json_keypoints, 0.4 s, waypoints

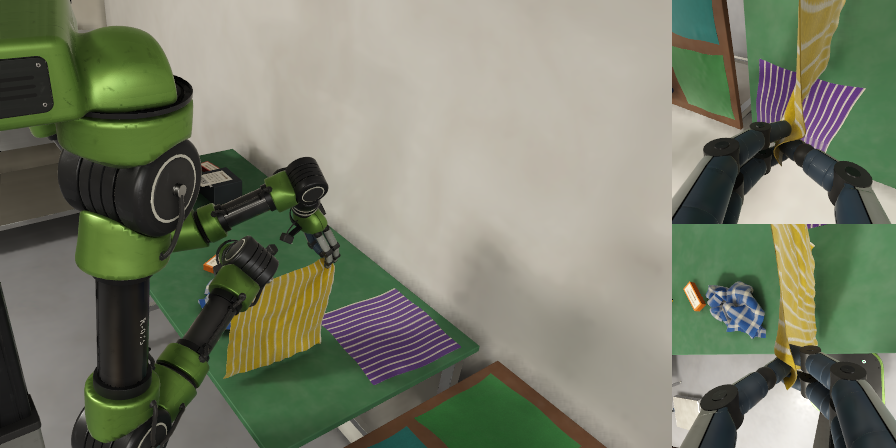R 371 50 270, 25 33 -91, 1 -94 -34, 0, tips 0 -2 145, 12 5 147, -12 3 146. L 604 54 269, 34 -31 -89, -1 94 -34, 0, tips 0 3 143, 12 -2 146, -12 -1 147. Base. Camera -121 -848 1071, 54 66 -52, 80 -59 9
{"right": {"points": [340.8, 10.2, 378.9, 371.3, 59.7, 273.4, 371.5, 40.9, 266.6], "thumb": [0.0, -1.8, 144.8], "index": [11.5, 5.0, 147.2], "middle": [-11.5, 3.0, 145.7]}, "left": {"points": [563.4, 91.4, 375.7, 604.4, 63.1, 266.1, 604.5, 44.2, 272.8], "thumb": [0.0, 2.8, 143.5], "index": [11.5, -2.3, 145.9], "middle": [-11.5, -0.5, 146.6]}, "base": [0.0, 0.0, 0.000]}

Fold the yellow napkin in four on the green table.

{"right": {"points": [341.9, -11.5, 354.7, 371.3, 32.4, 246.5, 371.4, 13.2, 240.6], "thumb": [0.0, 25.8, 126.1], "index": [11.5, -19.8, 132.8], "middle": [-11.5, -18.7, 133.6]}, "left": {"points": [564.2, 58.0, 352.6, 604.4, 36.1, 241.2, 604.5, 16.8, 246.9], "thumb": [0.0, -22.0, 127.2], "index": [11.5, 17.8, 134.2], "middle": [-11.5, 22.1, 132.3]}, "base": [0.0, 0.1, 0.000]}
